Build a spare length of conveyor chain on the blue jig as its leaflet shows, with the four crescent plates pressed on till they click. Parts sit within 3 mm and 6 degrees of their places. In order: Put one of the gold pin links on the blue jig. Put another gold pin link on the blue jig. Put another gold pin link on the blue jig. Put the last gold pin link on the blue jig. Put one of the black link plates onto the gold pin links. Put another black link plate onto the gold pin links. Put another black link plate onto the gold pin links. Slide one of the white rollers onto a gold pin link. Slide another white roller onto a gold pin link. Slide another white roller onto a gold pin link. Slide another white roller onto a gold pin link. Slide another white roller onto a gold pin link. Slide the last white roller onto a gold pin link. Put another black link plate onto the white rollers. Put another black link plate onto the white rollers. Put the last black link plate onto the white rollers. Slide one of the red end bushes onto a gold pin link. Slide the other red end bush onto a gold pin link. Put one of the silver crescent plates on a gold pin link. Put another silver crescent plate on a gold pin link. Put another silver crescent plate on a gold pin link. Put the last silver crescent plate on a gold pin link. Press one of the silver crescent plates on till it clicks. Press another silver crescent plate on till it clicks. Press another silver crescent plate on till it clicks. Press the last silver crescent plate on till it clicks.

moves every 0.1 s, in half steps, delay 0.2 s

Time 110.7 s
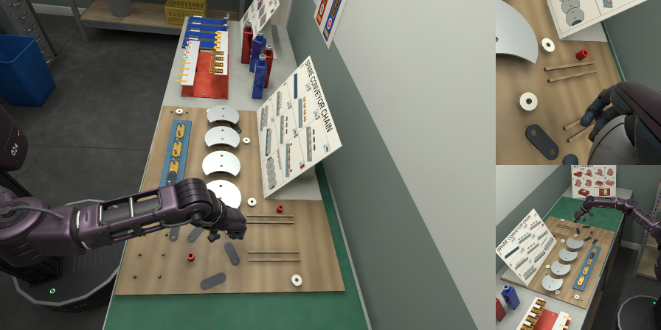C552 R505650311495598482587514548020t513517590i514562591m505537563r492534556l482533550e423607292

R509538499528506496500
R507536499521504496500
R504530500514502497500
R502516501507502499500
R499504502503500499500
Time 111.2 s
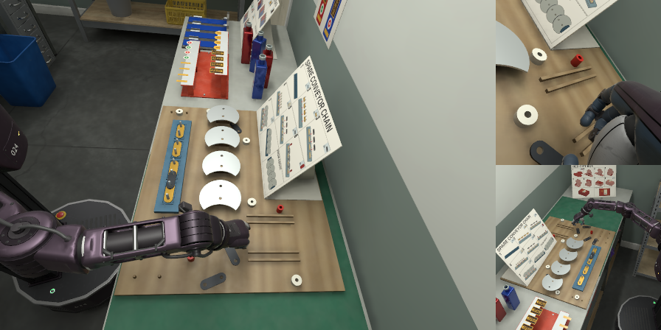C552 R507659311497600502589501546020t513517590i514562591m505537563r492534556l482533550e423615290

hold
hold
R497508501
R497518501
R497528501
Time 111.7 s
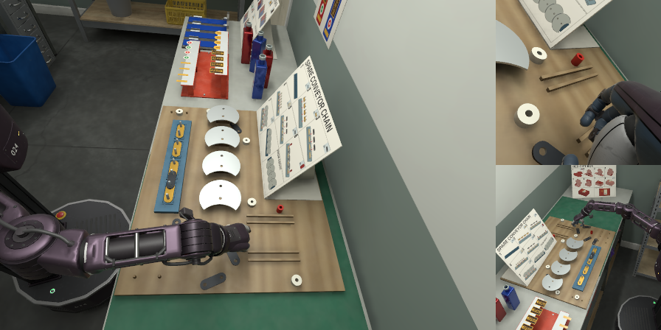C552 R508661311498600505589500546020t513517590i514562591m505537563r492534556l482533550e423616290

R497534503
R497538503
R497534501
R497530501
R497526501
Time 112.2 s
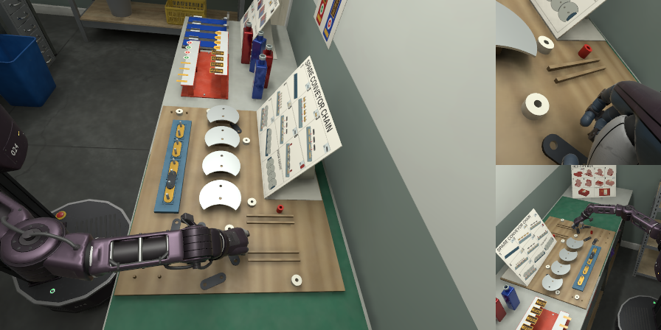C552 R508670311497600505589500546020t513517590i514562591m505537563r492534556l482533550e423620290

R497518501
R497512501
R497506501
hold
hold
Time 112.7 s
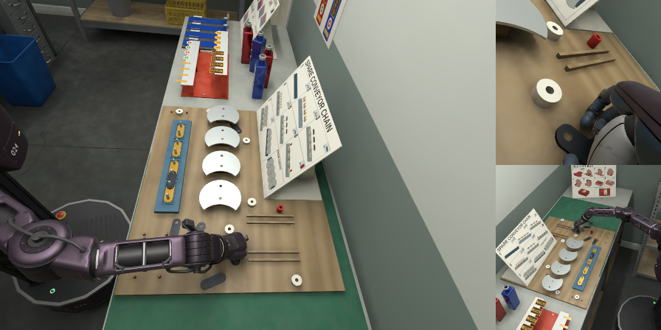C552 R508675311498600505589500546020t513517590i514562591m505537563r492534556l482533550e423623290

hold
Rt501505500i501495500
hold
hold
Ri500495500
Rt500501500
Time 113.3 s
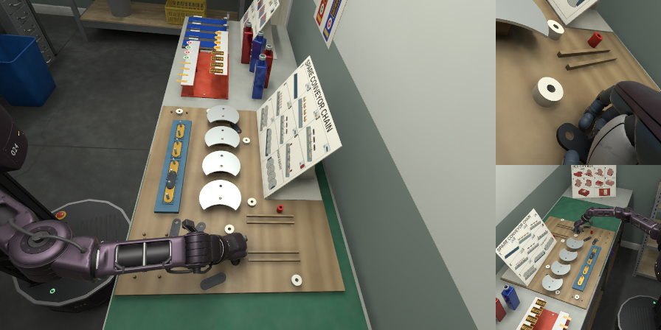C552 R508675311498600504589500546013t514521590i515558591m505537563r492534556l482533550e423623290

Rt499497500i500496500
Rt500499500i500499500
Rt500502499i500497499m500500499r500500499l500500499
Rt500504499m500500497r500500497l500500498
Rt501505499i501496499
